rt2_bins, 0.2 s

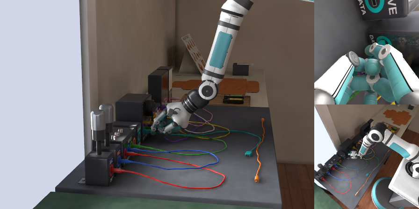R 736 36 35, 75 0 -67, 20 -95 23, 19, tips 0 18 120, 10 -4 147, 4 12 147, 17 -12 99, 23 8 77. Base. Camera 407 1730 519, 18 -96 -21, -98 -19 0

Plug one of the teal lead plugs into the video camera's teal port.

0 124 128 126 128 128 128 197 128 128 128 128 128 128 128 128 128 128 128 128 128 128 128 128 128 128
